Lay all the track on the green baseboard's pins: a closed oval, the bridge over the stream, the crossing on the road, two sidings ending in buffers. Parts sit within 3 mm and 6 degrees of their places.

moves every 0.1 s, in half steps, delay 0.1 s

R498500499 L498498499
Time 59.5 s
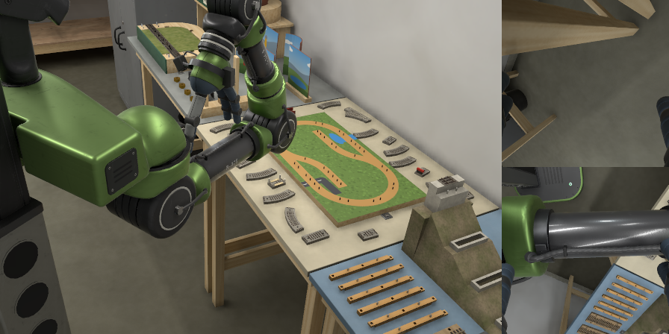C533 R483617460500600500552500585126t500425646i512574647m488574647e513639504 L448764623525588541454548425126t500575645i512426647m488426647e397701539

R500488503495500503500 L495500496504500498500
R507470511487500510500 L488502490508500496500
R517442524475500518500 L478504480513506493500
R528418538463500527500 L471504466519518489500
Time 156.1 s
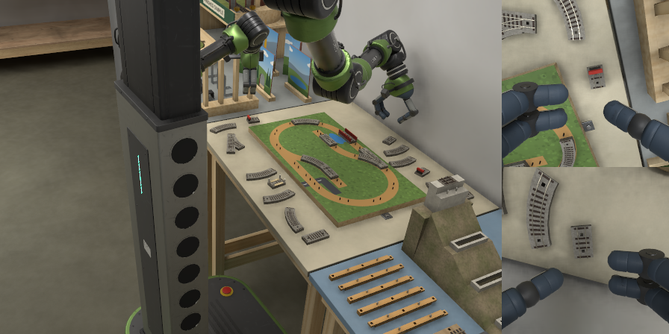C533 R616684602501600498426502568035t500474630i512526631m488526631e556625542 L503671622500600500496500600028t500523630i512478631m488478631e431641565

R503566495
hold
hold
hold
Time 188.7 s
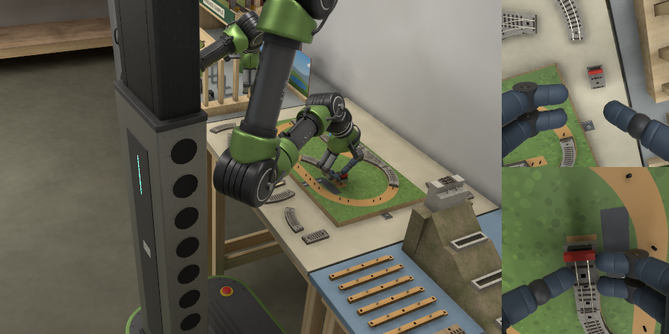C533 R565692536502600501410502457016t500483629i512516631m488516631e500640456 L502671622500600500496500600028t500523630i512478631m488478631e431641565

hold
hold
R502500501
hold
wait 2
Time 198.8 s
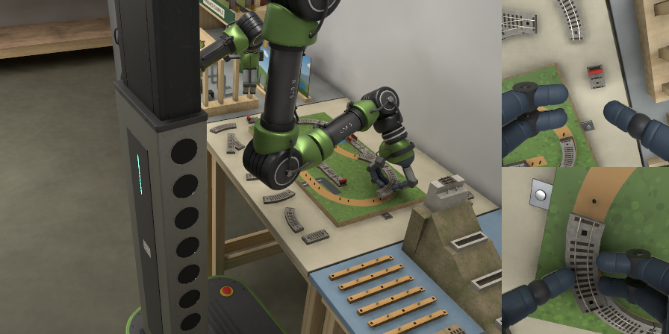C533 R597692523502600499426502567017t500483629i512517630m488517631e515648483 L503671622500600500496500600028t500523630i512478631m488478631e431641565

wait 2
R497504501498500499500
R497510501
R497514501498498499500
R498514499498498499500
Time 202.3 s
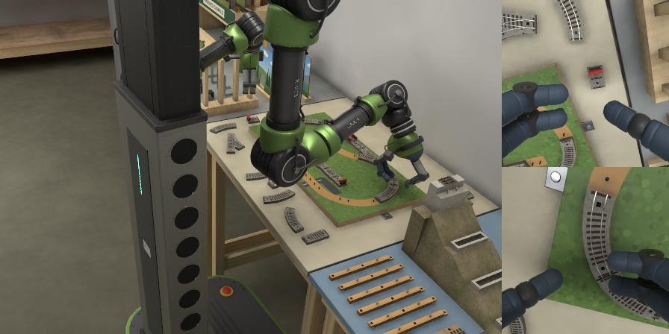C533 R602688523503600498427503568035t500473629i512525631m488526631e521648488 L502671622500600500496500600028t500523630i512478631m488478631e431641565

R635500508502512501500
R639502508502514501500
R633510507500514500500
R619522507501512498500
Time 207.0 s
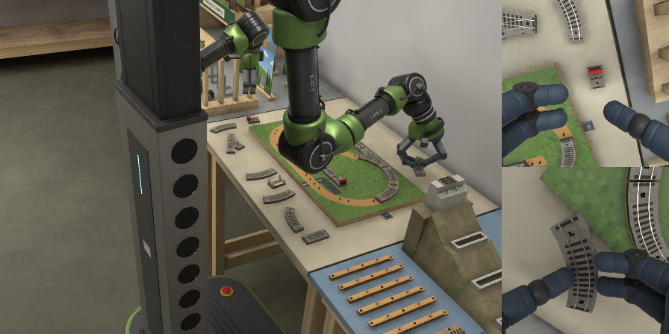C533 R618687546502600499402502519016t500483629i512516631m488516631e535647498 L503671622500600500496500600028t500523630i512478631m488478631e431641565

R382500577502418501500
R382500577502418501500
R382502577502420501500
R385506576502422501500
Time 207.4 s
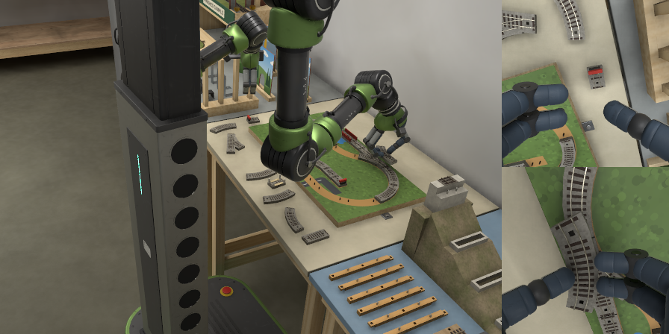C533 R598687560502600500404502470016t500483629i512516631m488516631e525648492 L503671622500600500496500600028t500523630i512478631m488478631e431641565

R397514569502428501500
R410522559502438501500
R432524544502452501500
R452522531502466501500
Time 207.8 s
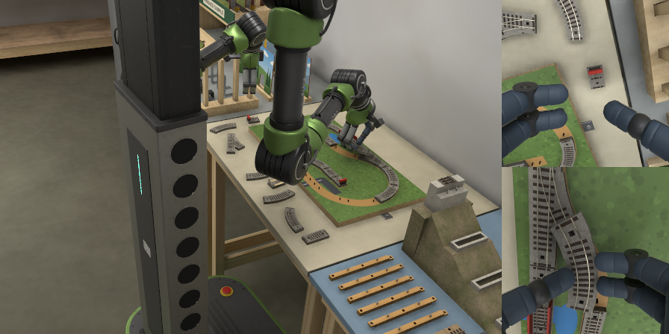C533 R580690571502600501425502434016t500483629i512516631m488516631e521648487 L503671622500600500496500600028t500523630i512478631m488478631e431641565

R473514516
R487506509502492501500
hold
hold
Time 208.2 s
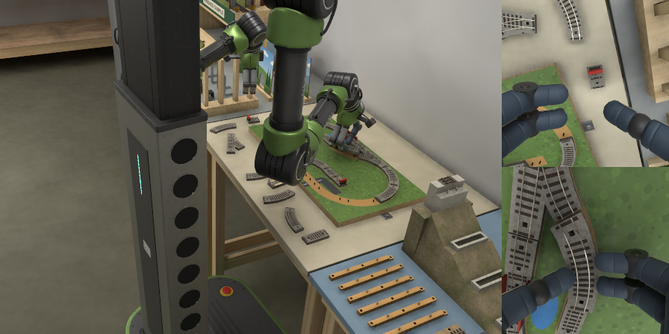C533 R576692575502600501433502426016t500483629i512516631m488516631e521648486 L503671622500600500496500600028t500523630i512478631m488478631e431641565

hold
R499504497
R499508497
R499512497
R499512497502502501500
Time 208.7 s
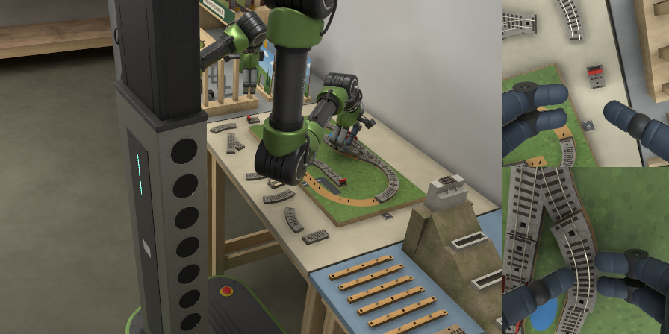C533 R576693575502600501433502426016t500483629i512516631m488516631e521648486 L503671622500600500496500600028t500523630i512478631m488478631e431641565

R499510497
R498510499
R498508499500500500500
R498508499
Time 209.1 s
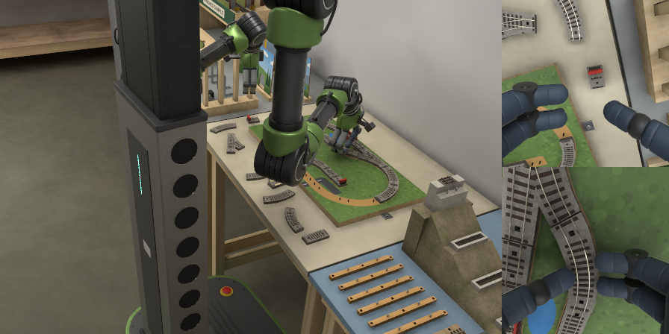C533 R576695574501600502432502426016t500483629i512516631m488516631e520648486 L503671622500600500496500600028t500523630i512478631m488478631e431641565

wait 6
R501502498
hold
hold
hold
R498500499t500504499i500497499m500497499 L484500488t500504500i500496500m500496500
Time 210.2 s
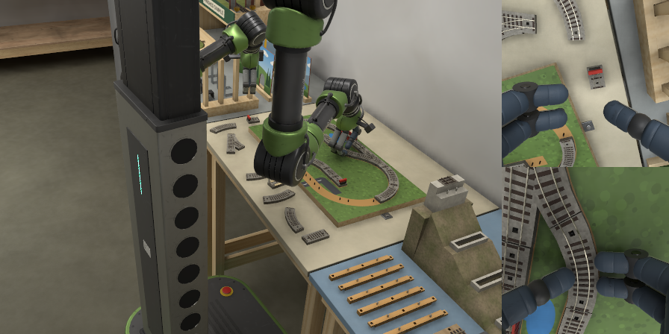C533 R576696574501600502433502426016t500483629i512516631m488516631e520648486 L502671622500600500496500600028t500523630i512478631m488478631e431641565

R498498499t500500501i500499500m500499500 L467506477
R498492499t500498500i500502500m500502500 L454534471t500503500
R498484499t500497500i500503500m500503500 L456562472
R498468499t500495500i500506500m500506500 L468558480
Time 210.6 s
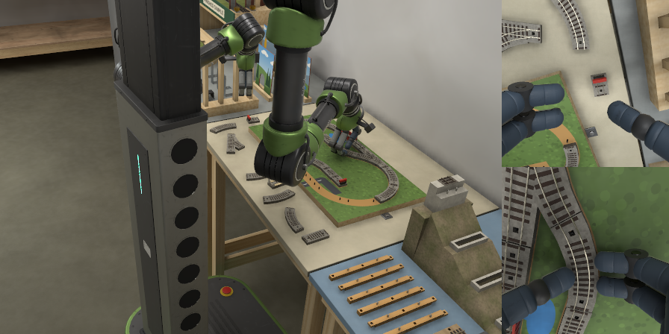C533 R576696574501600502433502426016t500483629i512516631m488516631e520648486 L498673619500600500496500600035t500527630i512475631m488475631e425638562

R499454497
R499440483500508500500
R496434465500518500500
R493442436499532502500t500499500 L500500500
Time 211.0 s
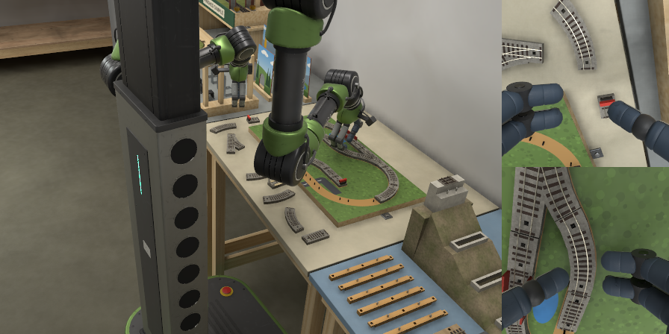C533 R575689574501600502432502427026t500478629i512521631m488521631e521648486 L494680617500600500496500600036t500527630i512474631m488474631e419635559

R488458414499544502500
R484478390499558502500
R484490376499566502500
R483498366499570502500
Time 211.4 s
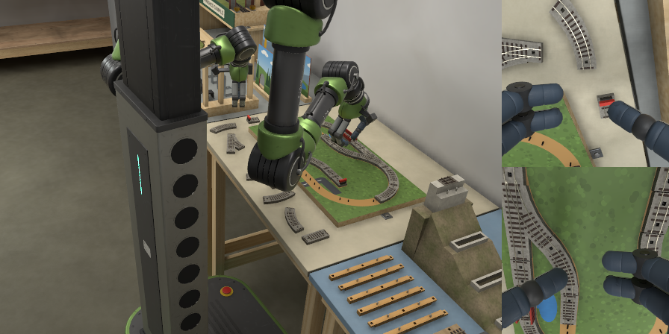C533 R574681561501600502416502445027t500477629i512522631m488522631e516648478 L494680617500600500496500600036t500527630i512474631m488474631e420635559

R484500364499570502500
R484500364497570501500
R483500366497572501500
R482500365497572501500
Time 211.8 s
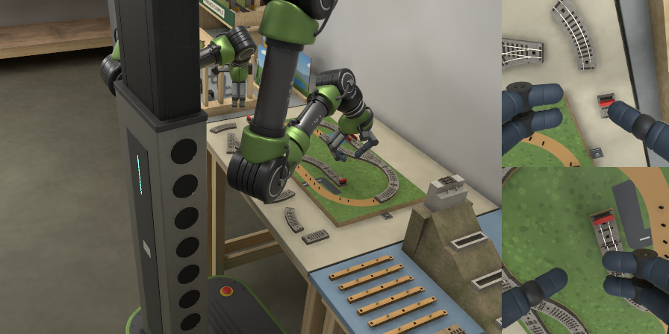C533 R571680537500600502401501484027t500477629i512522631m488522631e505644465 L494680617500600500496500600036t500527630i512474631m488474631e420635559

R482500368497570501500
R485500379497564501500
R487500397497554501500
R490502423497542501500
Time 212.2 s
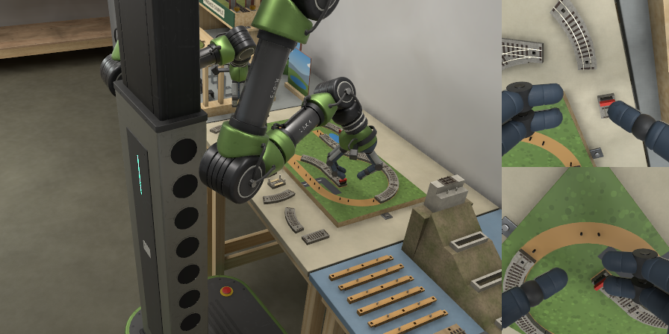C533 R568680514500600501403500526027t500477629i512522631m488522631e492638457 L494680617500600500496500600036t500527630i512474631m488474631e420635559

R493502444497530501500
R496502469
R500500486
R501500498500502500500
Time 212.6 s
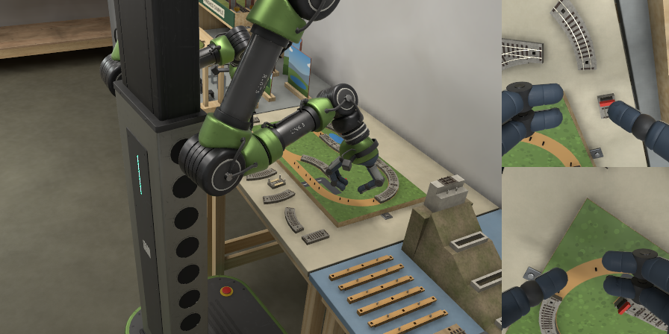C533 R567681503500600500411500546027t500477629i512522631m488522631e483635459 L494680617500600500496500600036t500527630i512474631m488474631e420635559

hold
hold
hold
hold
L502500501
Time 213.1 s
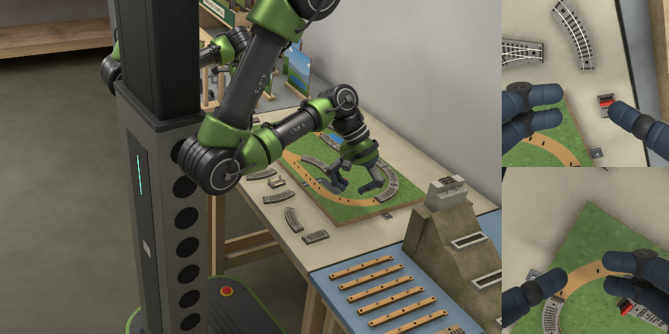C533 R567681503500600500412500547027t500477629i512522631m488522631e483635459 L494680617500600500496500600036t500527630i512474631m488474631e420635559

R502500501
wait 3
R500498500
R500490500e500492500 L500492500e500492500
R500478500e500478500 L500478500e500478500
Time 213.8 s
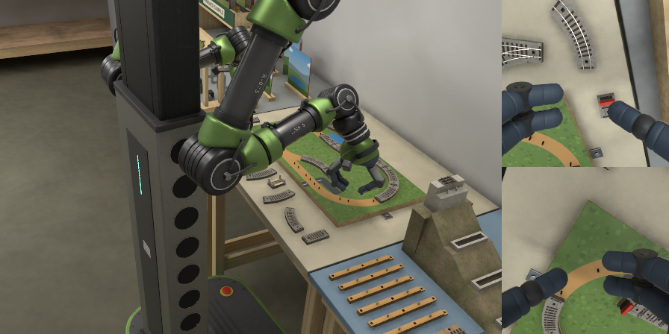C533 R567681503500600500412500547027t500477629i512522631m488522631e483635459 L495680617500600500496500600036t500527630i512474631m488474631e420635559

R500460500e500462500 L500460500e500462500
R500446500e502454501 L500446500e503454499
R500438500e502452501 L500440500e503452499
R500442500e502452501 L500442500e502452501
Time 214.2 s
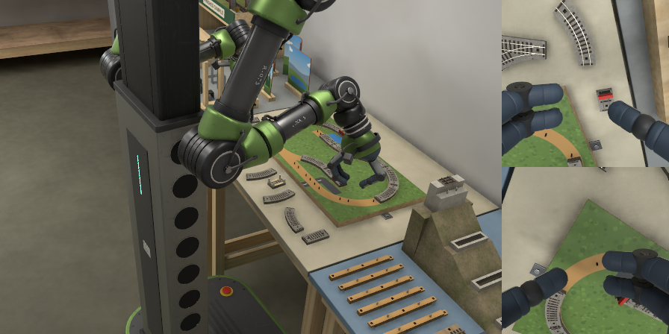C533 R567676503500600500412500547027t500477629i512522631m488522631e483630459 L494676617500600500496500600036t500527630i512474631m488474631e420630559

R500448500e502452501 L500448500e502452501
R500452500e500452500 L500452500e500452500
R500454500e500452500 L500454500e500452500
R500454500e500452500 L500454500e500452500
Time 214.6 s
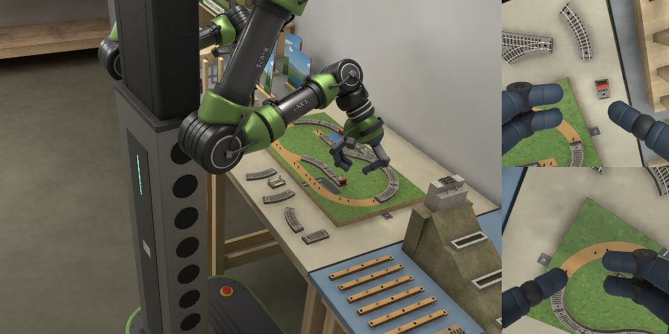C533 R567665503500600500412500547027t500477629i512522631m488522631e483621459 L494665617500600500496500600036t500527630i512474631m488474631e420621559

R500452500e500452500 L500452500e500452500
R500454500e500450500 L500452500e500452500
R500458500e500450500 L500458500e500450500
R500472500e498456499 L500472500e498456499
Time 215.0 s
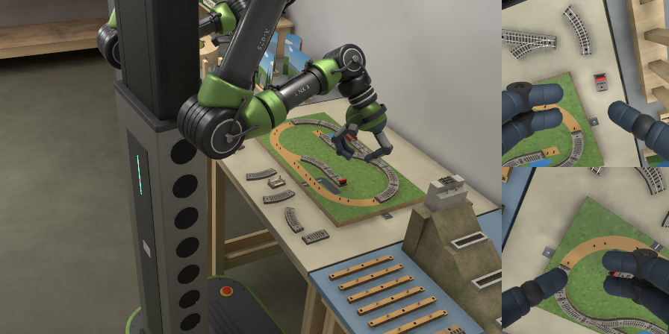C533 R567657503500600500412500547027t500477629i512522631m488522631e483613459 L494656617500600500496500600036t500527630i512474631m488474631e420613559

hold
hold
hold
hold
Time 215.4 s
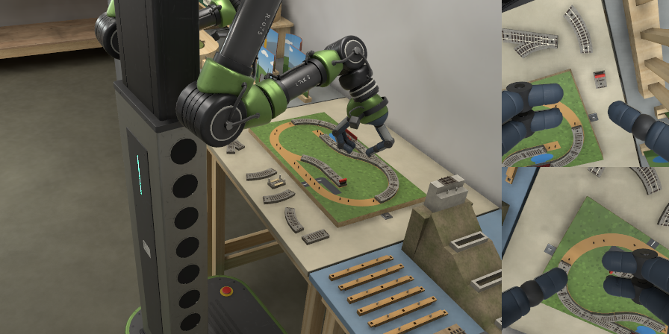C533 R567653503500600500412500547027t500477629i512522631m488522631e483607459 L494653617500600500496500600036t500527630i512474631m488474631e420607559

hold
B498500499
B489502497
L500498500 B476505493
B463508488
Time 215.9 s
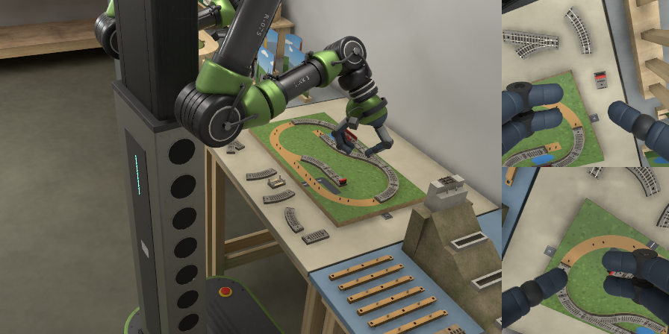C533 R566653502500600500412500547027t500477629i512522631m488522631e482607459 L494653617500600500496500600036t500527630i512474631m488474631e419607559

B453510485
B444512482
B439513481
B438513480
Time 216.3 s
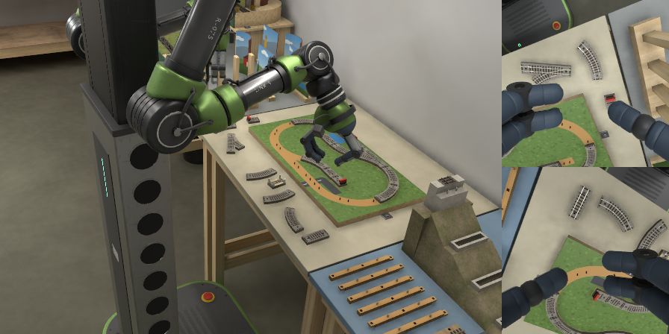C533 R544653490500600500414500551027t500477629i512522631m488522631e461607452 L477653608500600500501500600036t500527630i512474631m488474631e402607554

B441512481
B446511482
B453510485
B463508488
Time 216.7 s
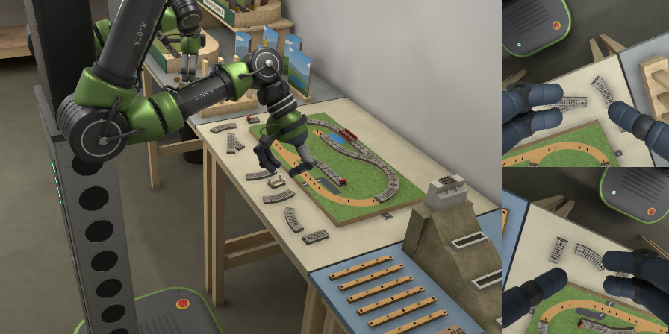C533 R521653479500600500417500555027t500477629i512522631m488522631e434607444 L460653600500600500506500600036t500527630i512474631m488474631e381608550

B476505492
B489502497
R510502502
hold
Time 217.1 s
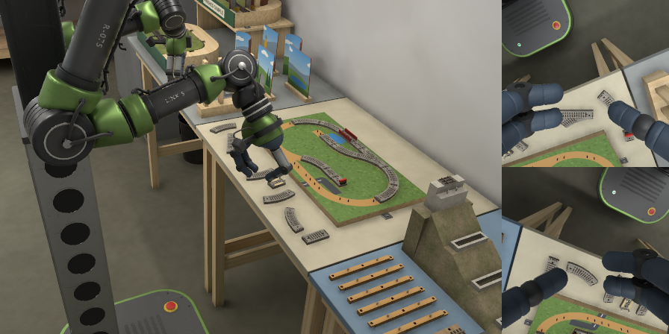C533 R508653474501600500418500557027t500477629i512522631m488522631e421608442 L451653596501600500508500600036t500527630i512474631m488474631e371608548

hold
hold
hold
hold
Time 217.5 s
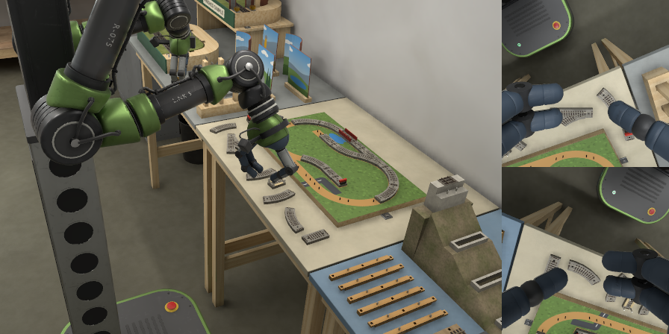C533 R511653475500600500418500557027t500477629i512522631m488522631e422607441 L453653597500600500508500600036t500527630i512474631m488474631e371608548

hold
hold
hold
L509500504500496500500
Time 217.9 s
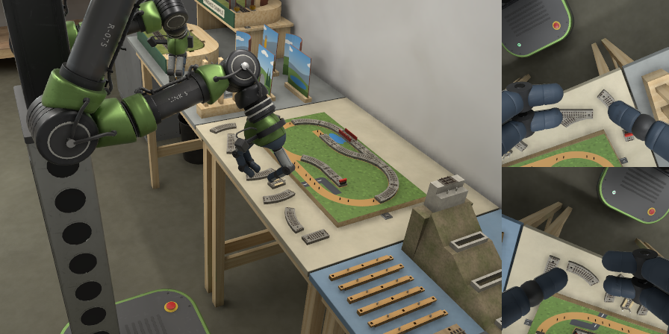C533 R509653474500600500418500557027t500477629i512522631m488522631e421607441 L451653596500600500508500600036t500527630i512474631m488474631e371608548

L516500508500492500500
L526502515500484500500
L537508520500478500500
L550518526502472501500
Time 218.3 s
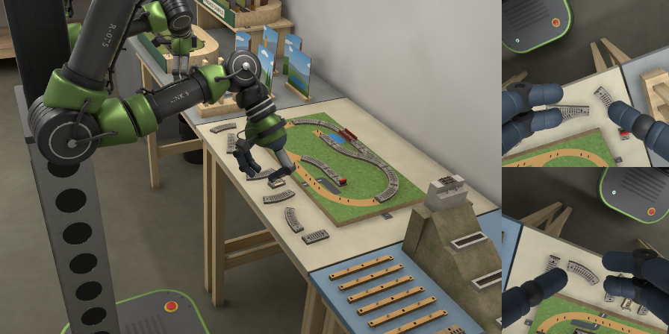C533 R510653474500600500418500557027t500477629i512522631m488522631e421607441 L455653598500600500502500600036t500527630i512474631m488474631e374609549

L557534529502468501500
L561556531502466501500
L561578531502466501500
L561602531502466501500
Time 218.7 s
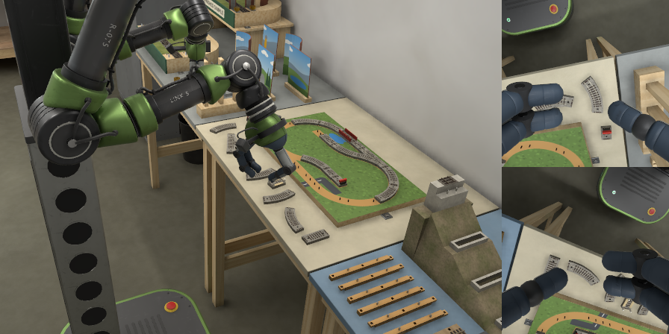C533 R510653474500600500418500557027t500477629i512522631m488522631e421607441 L464660603500600501483499599036t500527630i512474631m488474631e386615554

L559618530500466500500
L559628530500464500500
L557628529500466500500
L553608528503468499500
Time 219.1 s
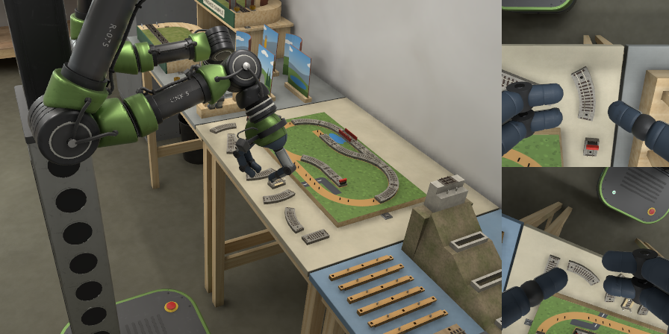C533 R510653474500600500418500557027t500477629i512522631m488522631e421607441 L474678608499600501465499594036t500527630i512474631m488474631e400620559

L544580523503474499500
L533546518503480499500
L523522513500486500500
L512506508500492500500
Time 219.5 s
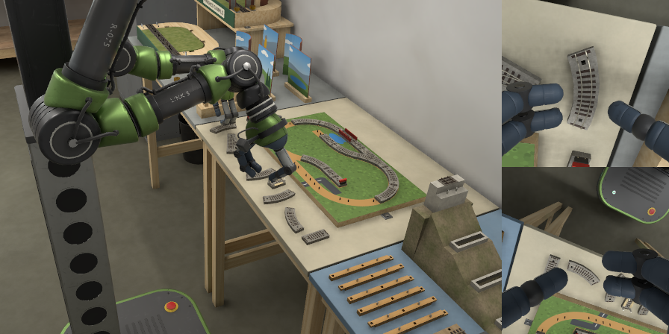C533 R510653474500600500418500557027t500477629i512522631m488522631e421607441 L483694613499600502449498586036t500527630i512474631m488474631e413621564

hold
L500498500
hold
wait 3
L496500498
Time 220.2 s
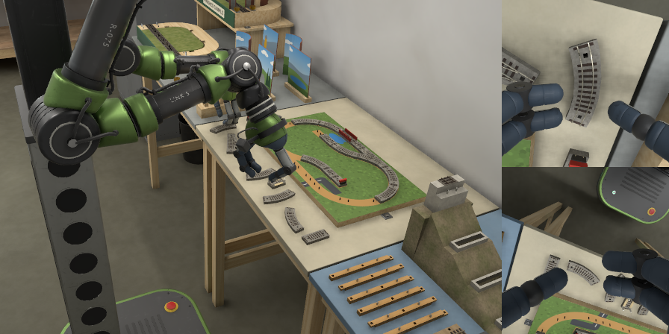C533 R510653474500600500418500557027t500477629i512522631m488522631e421607441 L484695613498600502447498585036t500527630i512474631m488474631e416621566

hold
hold
hold
L498510499
L498520499
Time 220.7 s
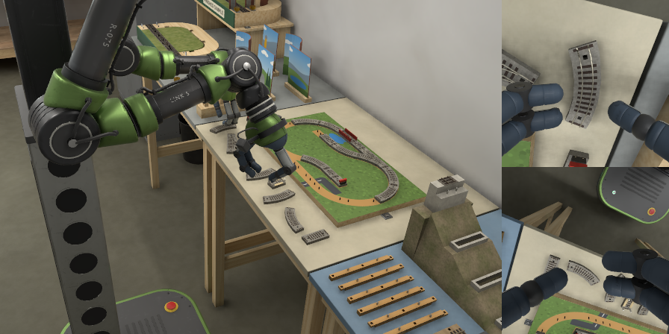C533 R510653474500600500418500557027t500477629i512522631m488522631e421607441 L484695613498600502447498585036t500527630i512474631m488474631e416621565

L498528499
L498526499
L498520499
L498514499
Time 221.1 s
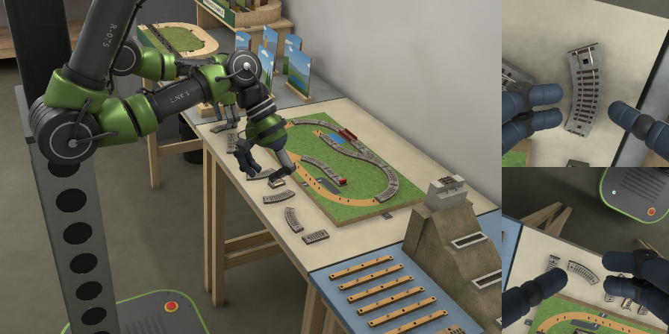C533 R510653474500600500418500557027t500477629i512522631m488522631e421607441 L483699613498600502447498585036t500527630i512474631m488474631e416621566

L500508500501500498500
hold
hold
hold
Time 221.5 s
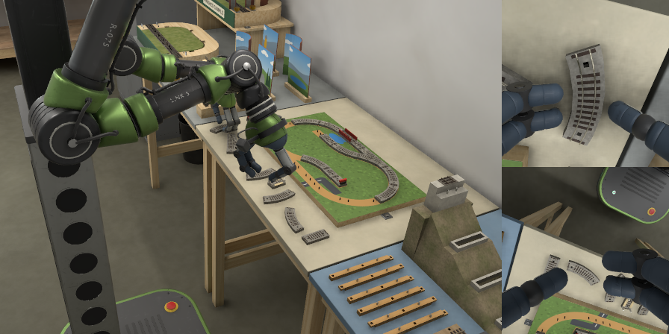C533 R510653474500600500418500557027t500477629i512522631m488522631e421607441 L484701613499600502447498585036t500527630i512474631m488474631e417621566

Lt500495500i500505500m500505500
hold
Lt500495500i500505500m500506500
Lt500495500i500505500m500506500
Lt500495500i500505500m500506500
